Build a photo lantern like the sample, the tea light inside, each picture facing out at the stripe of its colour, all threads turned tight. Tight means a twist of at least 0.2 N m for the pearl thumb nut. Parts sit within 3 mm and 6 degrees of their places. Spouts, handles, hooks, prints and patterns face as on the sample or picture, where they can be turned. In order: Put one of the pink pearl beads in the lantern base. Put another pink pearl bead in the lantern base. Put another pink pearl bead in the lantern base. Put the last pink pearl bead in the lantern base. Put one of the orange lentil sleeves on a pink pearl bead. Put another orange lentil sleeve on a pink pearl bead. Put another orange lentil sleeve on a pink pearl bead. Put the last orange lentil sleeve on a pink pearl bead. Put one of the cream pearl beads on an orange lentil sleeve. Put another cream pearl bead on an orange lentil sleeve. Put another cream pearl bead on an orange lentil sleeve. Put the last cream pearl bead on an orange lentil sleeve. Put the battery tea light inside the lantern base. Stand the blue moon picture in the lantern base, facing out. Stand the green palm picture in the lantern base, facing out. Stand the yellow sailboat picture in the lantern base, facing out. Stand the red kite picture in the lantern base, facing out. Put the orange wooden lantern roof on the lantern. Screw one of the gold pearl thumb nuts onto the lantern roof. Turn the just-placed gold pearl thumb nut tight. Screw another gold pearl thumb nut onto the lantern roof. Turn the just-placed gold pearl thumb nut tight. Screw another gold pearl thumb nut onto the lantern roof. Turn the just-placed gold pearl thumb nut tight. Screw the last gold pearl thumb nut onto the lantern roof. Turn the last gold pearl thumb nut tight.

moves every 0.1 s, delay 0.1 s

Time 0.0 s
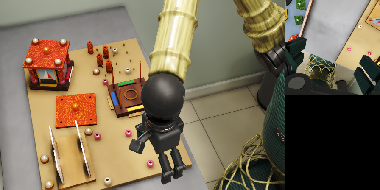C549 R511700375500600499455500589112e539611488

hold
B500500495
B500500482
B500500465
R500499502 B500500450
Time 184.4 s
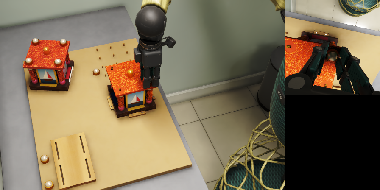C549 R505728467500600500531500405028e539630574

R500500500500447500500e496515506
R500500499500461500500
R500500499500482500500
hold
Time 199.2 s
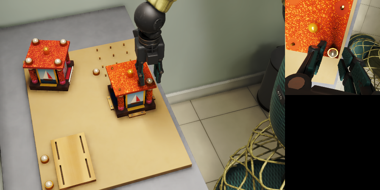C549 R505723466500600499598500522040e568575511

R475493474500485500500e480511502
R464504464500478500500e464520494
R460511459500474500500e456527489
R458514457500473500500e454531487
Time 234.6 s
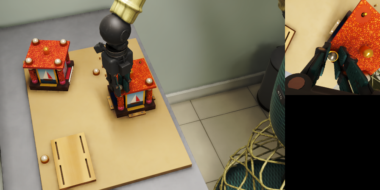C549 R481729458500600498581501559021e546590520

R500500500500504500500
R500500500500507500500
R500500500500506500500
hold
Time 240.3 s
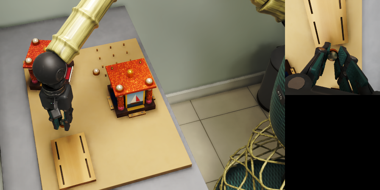C549 R440739434499600500400499504021e510639522

R525482534500449499500e514500548
R525483535500448500500e516502548
R526483535500448500500e518503547
R526483535500448499500e519504545
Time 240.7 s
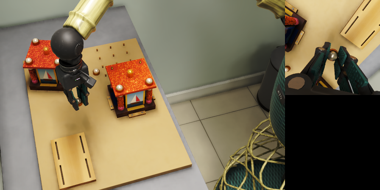C549 R450731449499600499425499434021e517639543

R525482535501448499500e520505543
R525482535501448500500e521506542
R525483534500448499500e522508541
R525482534500448499500e523509540
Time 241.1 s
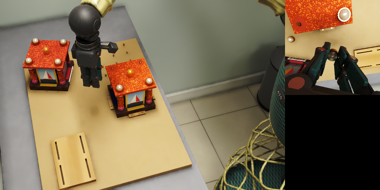C549 R461724464499600499493499400021e526641563

R524483534501450499500e523509537
R523484532501453500500e523509534
R517489523500465499500
R510493513500479499500
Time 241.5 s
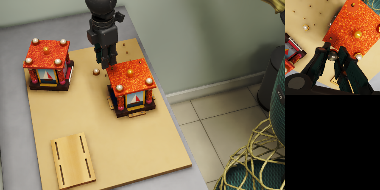C549 R472716479499600499562500422021e536644580

R504497505501491499500
hold
hold
R500500499500500500500
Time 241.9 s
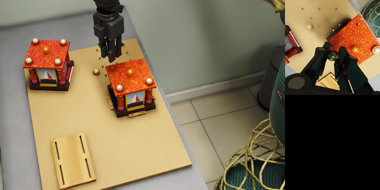C549 R474714482500600500576500435021e539645583

R500503500
R499514501
R498526502
R499528501e496513502
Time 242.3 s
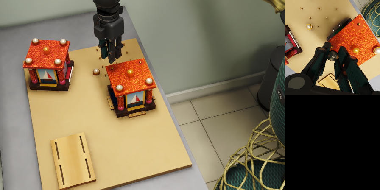C549 R474717482500600500576500435021e538646583

R500522500
R501515500
R501510499
R500505499
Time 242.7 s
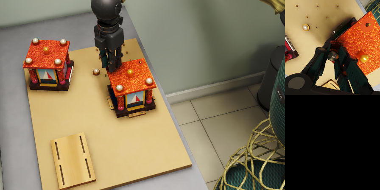C549 R474727483500600500576499435021e537650583

R500503500
hold
hold
hold
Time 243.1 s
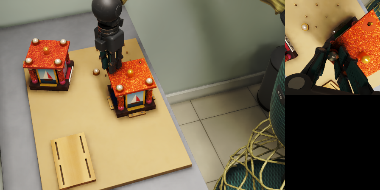C549 R474728483500600500576500435021e536650583

R500501500500511500505
R500501500500524500500e500498499
R500501500500537500500
R500501500500546500500e501493498
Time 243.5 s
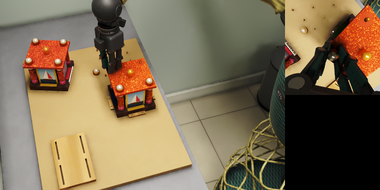C549 R474728483500600499564500423021e537650583

R500501500500551500500
R500501500500552500500e501492497
R500501500501551499500
R500501500500551499500e501492496
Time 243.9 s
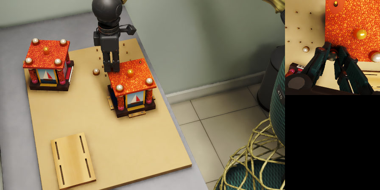C549 R474728483500600499497499400021e537646582

R500501499500551500500
R500501499501552500500e501490496
R500501499501553500500
R500501499500554500500e501489495
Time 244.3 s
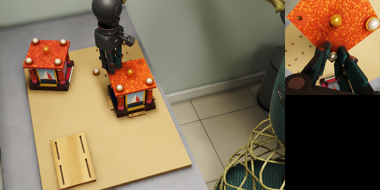C549 R474728483500600499429499430021e538642580

R500501499500554500500
R500501499500553499500e501488493
R500501499500553499500
R500501499501554500500e502487493
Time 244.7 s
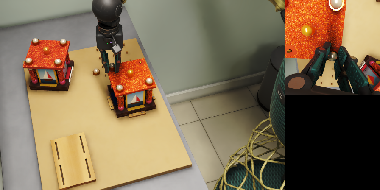C549 R474728483500600499400500502021e539636578

R500501499501554500500
R500501499500553499500e502485491
R500501499500553499500e502485491
R500501499500554500500
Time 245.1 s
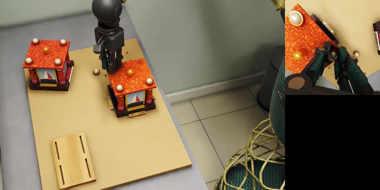C549 R474728483500600499432501573021e540630574

R500500499501554500500e503482488
R500500499501554500500
R500500499500553500500e503481486
R500500499500553500500
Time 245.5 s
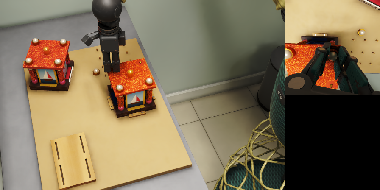C549 R474729483500600499505501600021e541622569

R500500499500554499500e503480482
R500500499500555499500e504479481
R500500499501556500500e504477478
R500500499501556500500
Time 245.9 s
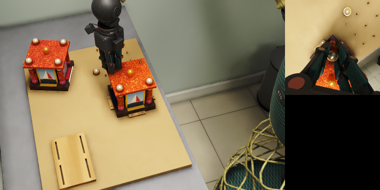C549 R474729482500600499576501565021e543613562

R500500499501557500500e506474471
R500500499501558500500
R500500500501550500500e505478470
R500500500501536500500
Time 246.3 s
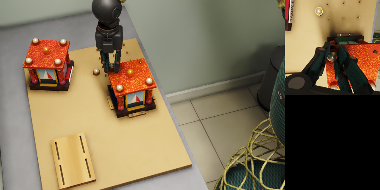C549 R474729482500600499599500485021e546602550

R500500500500527500500
R500500500500523500500e503490484
R500500499501522500500e503488479
R501500499501523500500e506477456
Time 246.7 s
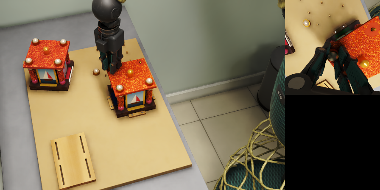C549 R474729482500600499582500443021e547596542

R501500499501524500500e510470435
R501500499501525500500e511473426
R501500500501525500500e510480427
R500500500501524500500e509487431
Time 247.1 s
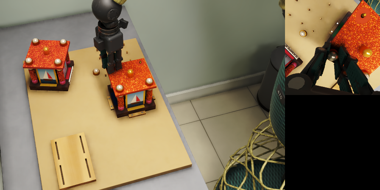C549 R474729482500600499556499417021e551586519

R500500500501517500500e506493453
hold
hold
hold
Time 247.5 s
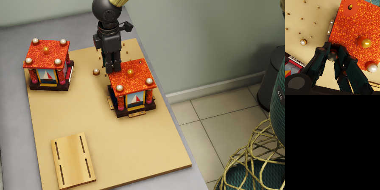C549 R474729482500600499534499406021e553583500

R500500501500488500510e500500496
R500500501500475500508e501500494
R500500500500465500500e499500504
R500499499500458500500
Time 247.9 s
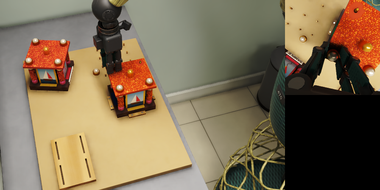C549 R474729482500600499550499414029e554583499

R500500500500453500500e495505537
R501501501500447500500
R501500500500443500500e494512549
R500499499499442500500
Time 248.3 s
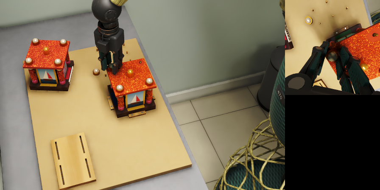C549 R474729482500600500594500466029e552585512

R500500500499442500500e492518550
R500501500500442500500e492520548
R500500500500442500500
R500500499499442500500e493524543
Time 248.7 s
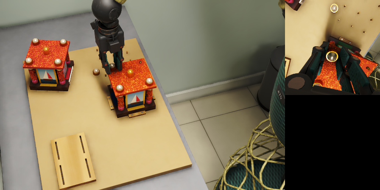C549 R474729482500600500586500551029e548592533

R500500499499441500500e493526542
R500500500500442500500e493527538
R500500500500442500500
R500500499500443500500e493527530
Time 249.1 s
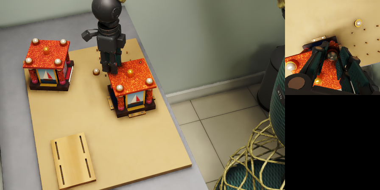C549 R474729483500600500516500599029e545603551

R501500499499444500500
R501500500499445500500e495525525
R500500500500445500500
R500500499500445500500e495523518
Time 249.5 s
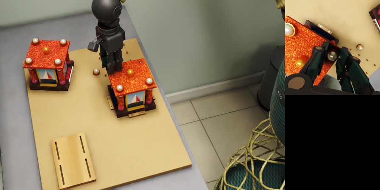C549 R474729483500600499437501578029e543614563

R500500499500446500500
R500500500499447500500e496521516
R501500499499447500500
R501500499500447500500e497519513
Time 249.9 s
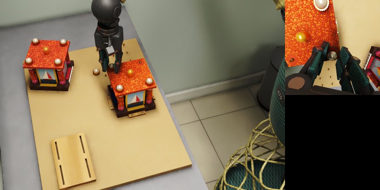C549 R474729483500600500400500507029e541623570

R500500499500447501500
R500500500499447500500e498518512
R501500500499447500500
R500500500500447500500e497516508
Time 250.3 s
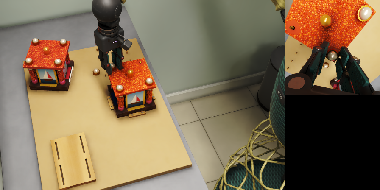C549 R474729483500600499425500434029e540631575

R500500499500447500500
R500500499500447500500e498514508
R500500500500446501500
R500500500499447500500e498514507
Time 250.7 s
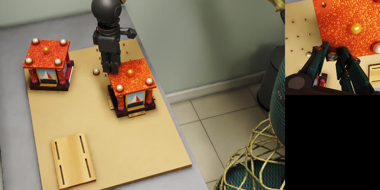C549 R474729483500600500495500400029e538637578

R501500499499451500500e497520508
R500500499500454500500
R500500500500463500500e498512504
R500499499500480500500
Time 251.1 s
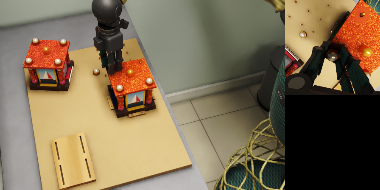C549 R474729483500600499564499423029e537644581

hold
hold
R501500500500512500489
R501500500500525500500
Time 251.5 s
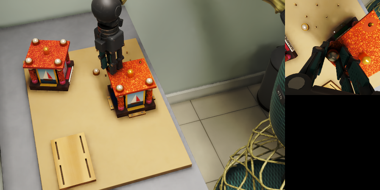C549 R474729483500600499577499436029e537645581

R500499499500537500500e501493498
R500499500500546500500
R500499500501551500500e502489496
R500499500501553500493
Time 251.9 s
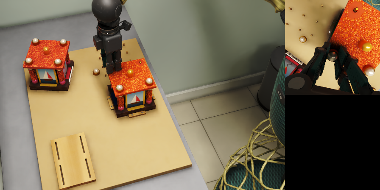C549 R474729483500600499535499406022e538642580

R500499500500554500504e502488495
R500499500500554500500
R500499500501553500500e502487493
R500499500501553500500
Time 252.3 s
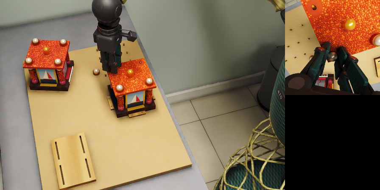C549 R474729483500600499457499410022e539637578

R500499500500553500500e502486492
R500499500500553499500
R500499500501553499500e502484490
R500500499501554500500
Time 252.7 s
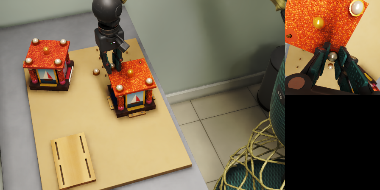C549 R474729483500600499406500466022e540631575

R500500499501554500500e503483489
R500500500501553500500
R500500500501553500500e503481487
R500499500501554500500
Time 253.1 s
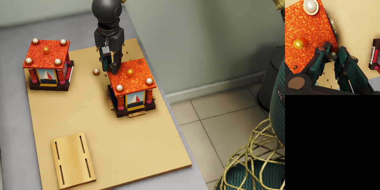C549 R474729483500600499411500545022e541623570

R500500500500555500500e504478482
R500500500500556500500
R500500499501556499500e504477478
R500500499501556499500
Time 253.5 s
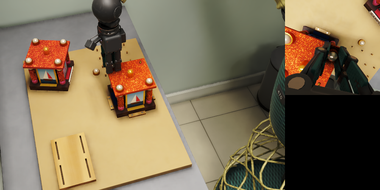C549 R474729483500600499472501596022e543614563

R500499500501557500500e506474472
R500499500501558500500
R500499500501559500500e506473465
R500499499501559500500
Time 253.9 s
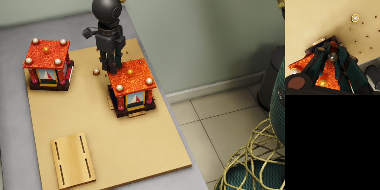C549 R474729482500600499554501584021e545603551

R500499499501558500500e507475459
R500499500501558499500
R500499500501559499500e507478454
R500499500501559500500
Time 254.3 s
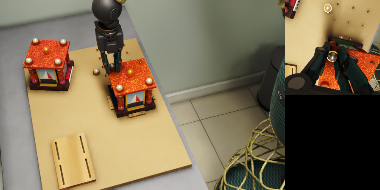C549 R474729482500600499599500512021e548593534

R500499500501558500500e507482450
R500499500502554500500e507486453
R500499500502546500500
R500499500501538500500
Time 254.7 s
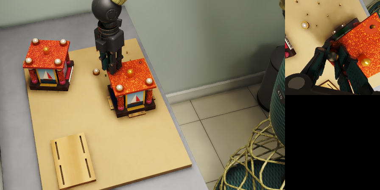C549 R474729482500600499574499433021e551585515

R500499500501533500500
R500499500501521500500e504496472
hold
hold
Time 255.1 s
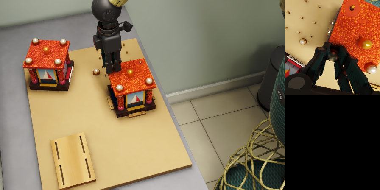C549 R474729482500600499536499407021e553583501

R500499500500500500500
hold
R500499500500495500510e501499498
R500499500500483500507e501499496
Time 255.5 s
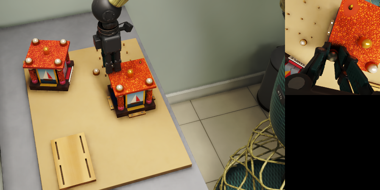C549 R474729482500600499535499406021e553583500

R500499500500472500500e501500497
R501500499500463500500
R501500500500456500500
R500500501500450500500
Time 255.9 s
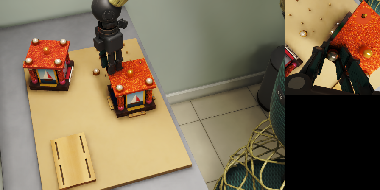C549 R474729482500600500567500426028e553583501

R500500500499445500500e493509548
R500500499499443500500e492513553
R500501500499442500500
R500501500500442500500e493519548
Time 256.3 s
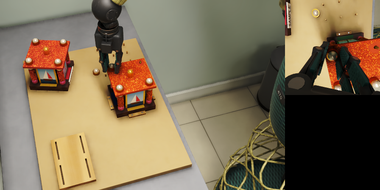C549 R474729482500600499600500497028e550587520

R500500499500442500500
R501499500499442500500e493523545
R501500500499441500500e493526544
R500500500499441500500e493527541
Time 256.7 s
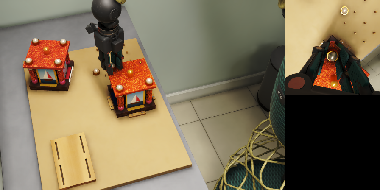C549 R474729482500600500567500575028e547595540

R500501499500442500500e492528536
R500500499500443501500
R500500499500444500500e494526529
R500499499499444500500
